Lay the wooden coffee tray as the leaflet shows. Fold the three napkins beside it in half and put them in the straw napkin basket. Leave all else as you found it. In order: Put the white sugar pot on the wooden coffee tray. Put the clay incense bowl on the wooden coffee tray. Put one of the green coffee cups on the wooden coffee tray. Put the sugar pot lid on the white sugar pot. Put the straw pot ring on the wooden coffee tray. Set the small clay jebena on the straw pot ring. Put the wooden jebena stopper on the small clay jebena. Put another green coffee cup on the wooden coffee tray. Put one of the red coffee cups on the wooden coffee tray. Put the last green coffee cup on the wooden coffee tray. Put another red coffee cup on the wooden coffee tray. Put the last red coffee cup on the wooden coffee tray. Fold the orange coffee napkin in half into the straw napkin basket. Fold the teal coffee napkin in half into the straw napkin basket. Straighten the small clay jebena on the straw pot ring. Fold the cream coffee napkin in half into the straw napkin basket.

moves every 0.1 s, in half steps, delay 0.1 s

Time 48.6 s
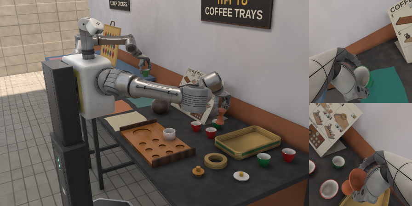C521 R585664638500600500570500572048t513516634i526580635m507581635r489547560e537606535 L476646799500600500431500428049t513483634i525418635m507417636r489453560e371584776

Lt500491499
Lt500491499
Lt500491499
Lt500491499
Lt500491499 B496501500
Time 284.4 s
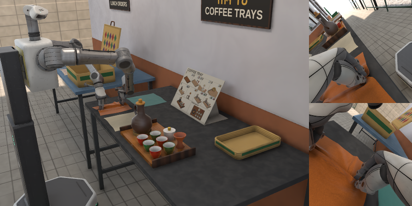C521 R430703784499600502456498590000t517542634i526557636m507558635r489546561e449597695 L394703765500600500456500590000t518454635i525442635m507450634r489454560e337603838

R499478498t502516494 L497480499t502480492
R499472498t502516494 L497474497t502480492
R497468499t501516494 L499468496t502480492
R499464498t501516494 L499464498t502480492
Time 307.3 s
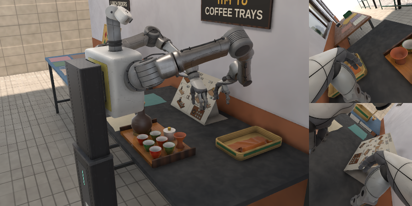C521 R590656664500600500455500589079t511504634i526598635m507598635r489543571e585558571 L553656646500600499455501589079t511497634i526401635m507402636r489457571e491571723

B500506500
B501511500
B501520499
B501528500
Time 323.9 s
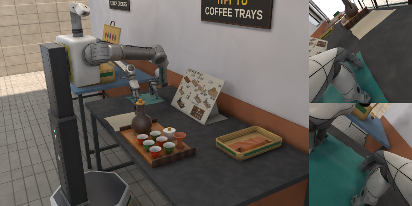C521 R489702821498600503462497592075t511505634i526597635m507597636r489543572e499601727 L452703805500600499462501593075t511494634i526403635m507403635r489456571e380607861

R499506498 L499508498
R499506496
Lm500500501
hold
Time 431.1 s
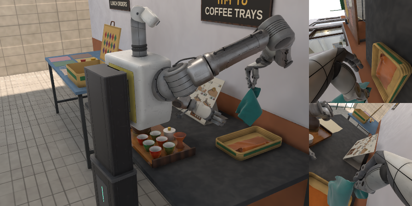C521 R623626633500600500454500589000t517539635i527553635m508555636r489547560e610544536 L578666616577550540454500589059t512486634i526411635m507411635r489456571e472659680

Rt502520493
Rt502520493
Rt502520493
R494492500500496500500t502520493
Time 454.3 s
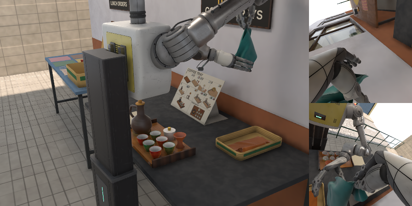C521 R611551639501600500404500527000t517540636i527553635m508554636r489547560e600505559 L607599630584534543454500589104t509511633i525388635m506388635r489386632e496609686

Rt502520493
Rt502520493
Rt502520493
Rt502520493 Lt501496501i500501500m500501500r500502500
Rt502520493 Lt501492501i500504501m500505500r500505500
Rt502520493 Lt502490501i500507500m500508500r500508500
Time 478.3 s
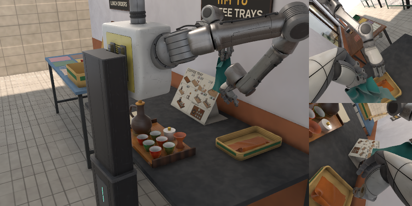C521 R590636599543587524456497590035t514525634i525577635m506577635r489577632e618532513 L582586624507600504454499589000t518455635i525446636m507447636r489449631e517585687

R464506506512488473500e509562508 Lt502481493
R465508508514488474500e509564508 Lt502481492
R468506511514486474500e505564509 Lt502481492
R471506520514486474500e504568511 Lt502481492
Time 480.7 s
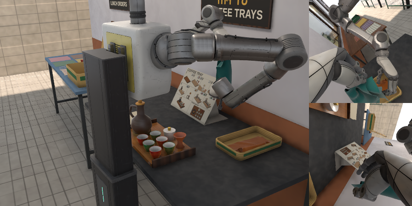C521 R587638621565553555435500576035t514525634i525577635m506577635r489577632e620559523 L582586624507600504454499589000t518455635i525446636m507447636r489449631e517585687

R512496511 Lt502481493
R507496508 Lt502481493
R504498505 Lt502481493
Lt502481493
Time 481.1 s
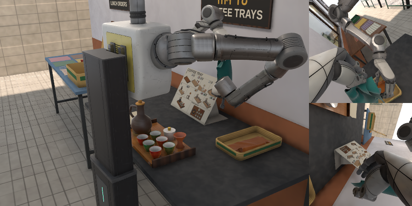C521 R590637623565553555435500576035t514525634i525577635m506577635r489577632e620559523 L582586624507600504454499589000t518455635i525446636m507447636r489449631e517585687

Lt502481493
Lt502481492
Lt502481492
Lt502481492
Lt502481493
Lt502481493
Lt502481493
Ri500499500m500499500r500498500 Lt502481493
Rt501504500i500495500m500496500r500495500 Lt502481493
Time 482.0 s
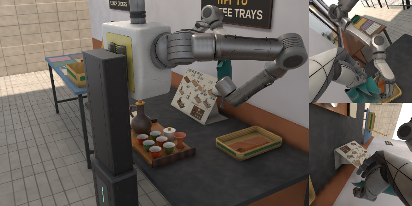C521 R590638623565553555435500576035t514525634i525577635m506577635r489577632e620559523 L582586624507600504454499589000t518455635i525446636m507447636r489449631e517585687

Rm500495500r500494500 Lt502481493
Ri500495500m500495500r500494500 Lt502481493
Rt500503500i500495500m500495500r500494500 Lt502481492
Rt500503500i500495500m500495500r500494500 Lt502481492
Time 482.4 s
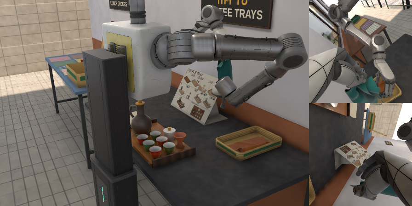C521 R590638623565553555435500576026t515529634i525571636m506571635r489570632e620559523 L582586624507600504454499589000t518454635i525446636m507447636r489449631e517585687

Rt500503500i500495500m500495500r500494500 Lt502481492
Rt501503500i500494500m500495500r500494500 Lt502481493
Rt501503500i500494500m500495500r500494500 Lt502481493
Rt501504500i500494500m500495500r500494500 Lt502481493
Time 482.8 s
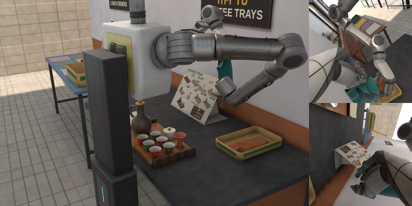C521 R590638623565553555435500576016t516532634i525564636m506565635r489563632e620559523 L582586624507600504454499589000t518455635i525446636m507447636r489449631e517585687

Ri500494500m500495500r500494500 Lt502481493
Rt501504500i500494500m500495500r500494499 Lt502481493
Rt501504501i500494500m500495500r500494499 Lt502481493
Ri500494499m500495500r500495500 Lt502481492
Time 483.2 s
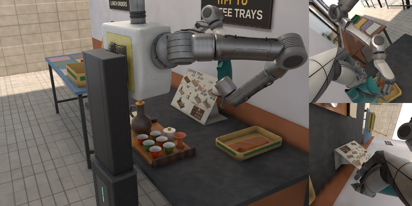C521 R590638623565553555435500576005t516537634i525557636m506559635r489555631e620559523 L582586624507600504454499589000t518455635i525446636m507447636r489449631e517585687

Rt501505500i499494498m500495500 Lt502481492
Rt501506500m500495500 Lt502481492
Rt501506500m500496500 Lt502481493
Rt501506500i500499500 Lt502481493
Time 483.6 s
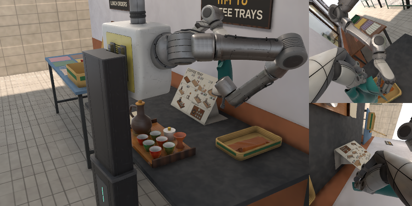C521 R590638623565553555435500576000t517541635i525552635m506553636r489551632e620559523 L582586624507600504454499589000t518455635i525446636m507447636r489449631e517585687

Rt501508499 Lt502481493
Ri499500500 Lt502481493
Rt502513495i498495498m500495497 Lt502481493
Rt502519493i497491496m500493496 Lt502481493
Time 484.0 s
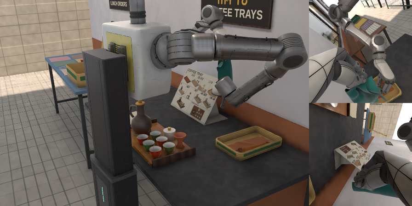C521 R590638623565553555435500576000t517543636i525553635m506554637r489551632e620559523 L582586624507600504454499589000t518455635i525446636m507447636r489449631e517585687

Rt503522492i498490496m499492496 Lt502481492
Rt503522492 Lt502481492
Rt503522492 Lt502481492
Rt502521492 Lt502481493
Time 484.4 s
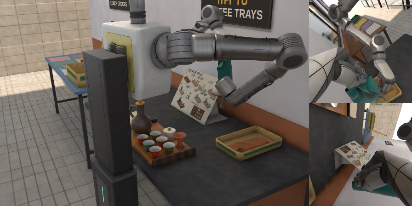C521 R590638623565553555435500576000t517544635i525551635m506552636r489551632e620559523 L582586624507600504454499589000t518455635i525446636m507447636r489449631e517585687

Rt502521492 Lt502481493
Rt502521492 Lt502481493
Rt502521492 Lt502481493
Rt502521492 Lt502481493
Rt502521492 Lt502481493
Rt502521492 Lt502481493
Rt502521492 Lt502481492
Rt502521492 Lt502481492
Rt502521492 Lt502481492
Rt502521492 Lt502481493
Rt502521492 Lt502481493
Rt502521492 Lt502481493
Rt502521492 Lt502481493
Rt502521492 Lt502481493
Rt502521492 Lt502481493
Rt502521492 Lt502481492
Rt502521492 Lt502481492
Rt502521492 Lt502481492
R494492500497502503500t502521492 L501500504t502481493
R491486497494502508500t502521492 L509504508t502481493
R487478494491504511500t502521492 L517508513498500501500t502481493
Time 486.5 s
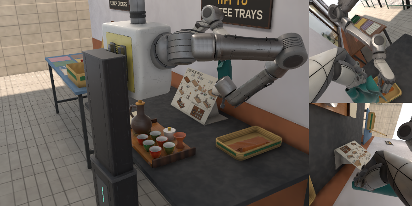C521 R590637623564554554435500576000t517544635i526551635m506552636r489551632e620558523 L582586624507600504454499589000t518455635i525446636m507447636r489449631e517585687

R485472492487506517500t502521492 L525510517499500503500t502481493
R482466491484508520500t502521492e499440511 L530512521499500503500t502481493
R480462492482508523500t502521492e497432511 L534514525499500503500t502481493
R480458492482510523500t502521492e495430510 L534516526497500503500t502481493
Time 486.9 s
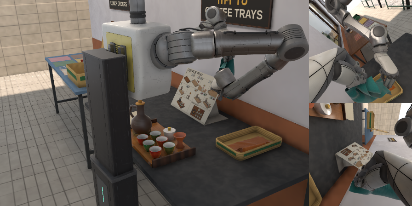C521 R587633621559565547438499579000t517544635i526551635m506552636r489551632e620549524 L588588627505600503454499589000t518455635i525446636m507447636r489449631e517585686

R483458493481508525500t502521492e490428508 L534516525t502481492
R485456494481508525500t502521492 L535514524499500503500t502481492
R485454494483508525500t502521492 L535516524499500503500t502481492
R488450496484508527500t502521492 L535516524499498503500t502481493
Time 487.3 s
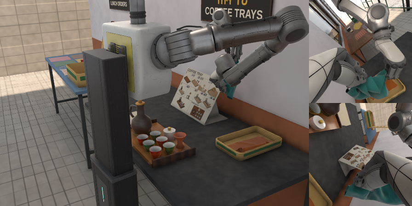C521 R583625619549581534443500582000t517544635i526552635m506552636r489551632e618534525 L596592633503600501454500589000t518455635i525446636m507447636r489449631e520585684

R491450499484506527500t502521492 L535516524497498505500t502481493
R492448501484506527500t502521492 L535516524496500508500t502481493
R492450501484506527500t502520492 L535520524496500508500t502481493
R494450500484506527500t502520492 L535522524495500510500t502481493
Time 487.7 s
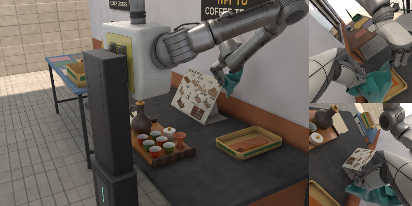C521 R581615618533592521448499585000t517545635i526552635m506552636r489551632e614518525 L604596638498600499454500589000t518455635i525446636m507447636r489449631e523583682

R494450500484506527500t502520492 L534522525493500511500t502481493
R493454498487506523500t502520492 L530522520495500510500t502481492
R491462499487506519500t502520492 L524518515495500510500t502481492
R494472500490504514500t502520492 L516514511497500509500t502481492
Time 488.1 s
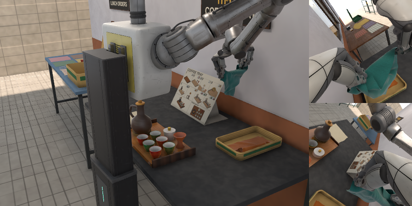C521 R579605618516598510451499587000t518545635i526552635m506552636r489551632e607502526 L611601643490599494454501589000t518454635i525446636m507447636r489449631e529579677

R496480499493504511500t502520492 L511508509497500505500t502481493
R496488499496502506500t502520492 L504504505t502481493
Rt502520492 L500500500500498500500t502481493
Rt502520492 Lt502481493
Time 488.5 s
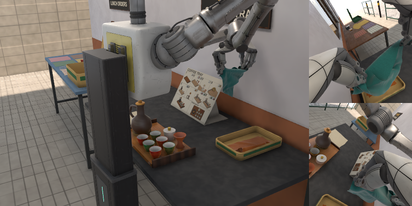C521 R578601618507600504454500589000t518545635i526552635m506552636r489551632e602494528 L614604645485598492454501589000t518455635i525446636m507447636r489448631e532577674

Rt502520492 Lt502481493
Rt502520492 Lt502481493
Rt502520492 Lt502481492
R497500499t502520492 Lt502481492
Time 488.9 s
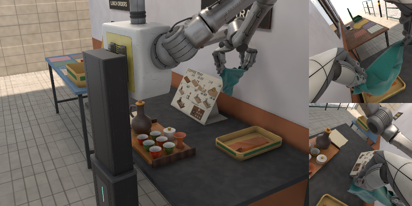C521 R578601618508600504454500589000t518545635i526552635m506552636r489551632e601494529 L615604645485598492454500589000t518454635i525445636m507447636r489448631e532577674

Rt502520492 Lt502481492
R497500499t502520492 Lt502481493
Rt502520492 Lt502481493
Rt502520492 Lt502481493
R497498499t502520492 Lt502481493
Rt502520492 Lt502481493
Rt502520492 Lt501487495i498508497m499502498r500496501
Rt502520492 Lt499503498i500493500m500489499r500490501
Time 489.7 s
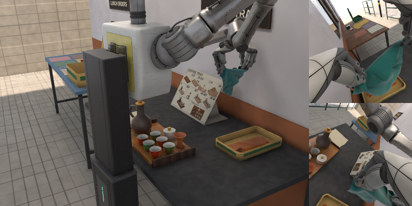C521 R579601617508600504454500589000t518545635i526552635m506552636r489551632e602494528 L615604645485598492454500589000t518454635i525445636m507447636r489448631e532577674

Rt502520492 Lt497518499i500480500m500474502r500479501
Rt502520492 Lt496522500i501478500m500480500r500477500
Rt502520492 Lt497520500i499481499m500484499r500484499
Rt502520492 Lt498509500i499492499m500495498r500492499
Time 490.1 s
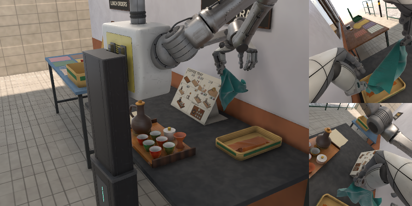C521 R579601617508600504454500589000t518545635i526552635m506552636r489551632e602494528 L615604645485598492454500589029t515472634i526426636m507426637r489426632e532577674

Rt502520492 Li499498500
Rt502520492
Rt502520492
Rt502520492
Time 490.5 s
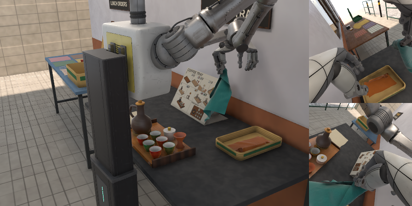C521 R579601617508600504454500589000t518545635i526552635m506552636r489551632e602494528 L615604645485598492454500589039t514477634i525422636m507422635r489421631e532577674

Rt502520492
Rt502520492
Rt502520492 L495494504
Rt502520492 L492490507
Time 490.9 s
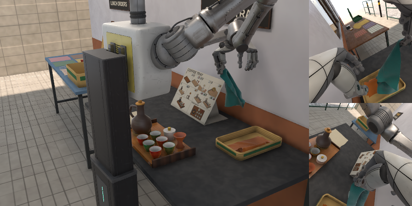C521 R579601617508600504454500589000t518545635i526552635m506552636r489551632e602494528 L615604645485598492454500589039t514477634i525422636m507422635r489421631e532577674

Rt502520492 L491486510
Rt502520492 L491486510
Rt502520492 L492488507
Rt502520492
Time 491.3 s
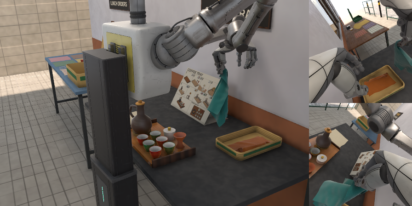C521 R579601617508600504454500589000t518545635i526552635m506552636r489551632e602494528 L614601647485599492454500589039t514477634i525422636m507422635r489421631e532576675

Rt502520492
Rt502520492
Rt502520492
Rt502520492
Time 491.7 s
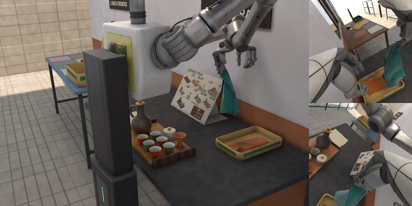C521 R579601617508600504454500589000t518545635i526552635m506552636r489551632e602494528 L613601647485598492454500589039t514477634i525422636m507422635r489421631e532576675

Rt502520492
Rt502520492
Rt502520492
Rt502520492
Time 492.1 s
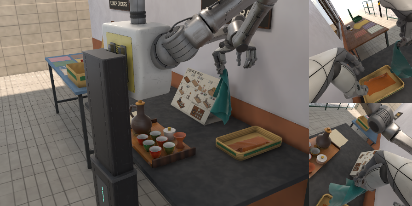C521 R579601617508600504454500589000t518545635i526552635m506552636r489551632e602494528 L613601647485598492454500589039t514477634i525422636m507422635r489421631e532576675

Rt502520492
Rt502520492
Rt502520492
Rt502520492
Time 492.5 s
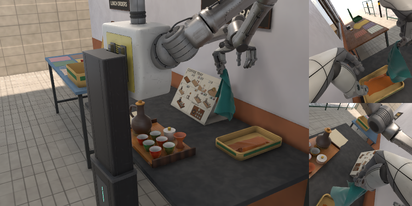C521 R579601617508600504454500589000t518545635i526552635m506552636r489551632e602494528 L613601647485598492454500589039t514477634i525422636m507422635r489421631e532576675

Rt502520492
Rt502520492
Rt502520492
Rt502520492
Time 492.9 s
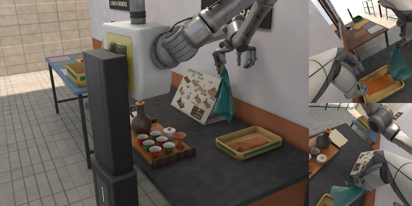C521 R579601617508600504454500589000t518545635i526552635m506552636r489551632e602494528 L613601647485598492454500589039t514477634i525422636m507422635r489421631e532576675

Rt502520492
Rt502520492
Rt502520492
Rt502520492
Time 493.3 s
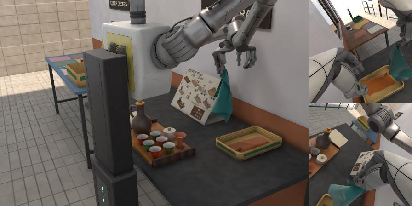C521 R579601617508600504454500589000t518545635i526552635m506552636r489551632e602494528 L613601647485598492454500589039t514477634i525422636m507422635r489421631e532576675

Rt502520492
Rt502520492
Rt502520492
Rt502520492
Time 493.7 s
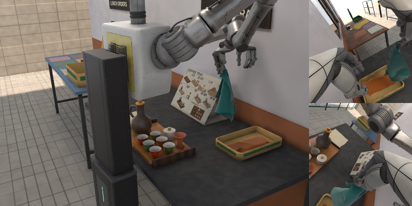C521 R579601617508600504454500589000t518545635i526552635m506552636r489551632e602494528 L613601647485598492454500589039t514477634i525422636m507422635r489421631e532576675

Rt502520492
Rt502520492
Rt502520492
Rt502520492
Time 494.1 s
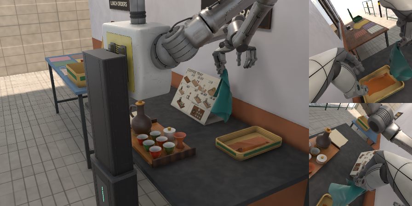C521 R579601617508600504454500589000t518545635i526552635m506552636r489551632e602494528 L613601647485598492454500589039t514477634i525422636m507422635r489421631e532576675

Rt502520492
Rt502520492
Rt502520492
Rt502520492
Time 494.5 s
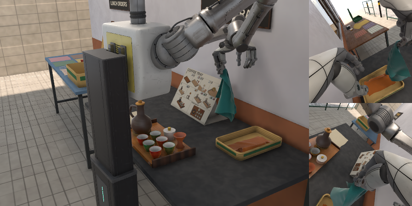C521 R579601617508600504454500589000t518545635i526552635m506552636r489551632e602494528 L613601647485598492454500589039t514477634i525422636m507422635r489421631e532576675

Rt502520492
Rt502520492
Rt502520492
Rt502520492
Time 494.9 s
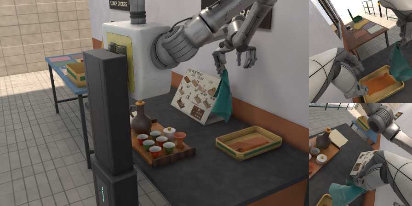C521 R579601617508600504454500589000t518545635i526552635m506552636r489551632e602494528 L613601647485598492454500589039t514477634i525422636m507422635r489421631e532576675

Rt502520492
Rt502520492
Rt502520492
Rt502520492
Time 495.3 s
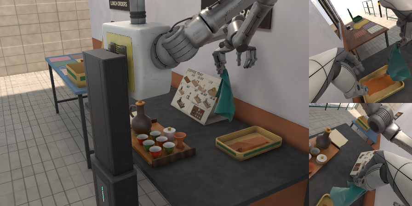C521 R579601617508600504454500589000t518545635i526552635m506552636r489551632e602494528 L613601647485598492454500589039t514477634i525422636m507422635r489421631e532576675

Rt502520492
Rt502520492
Rt502520492
Rt502520492
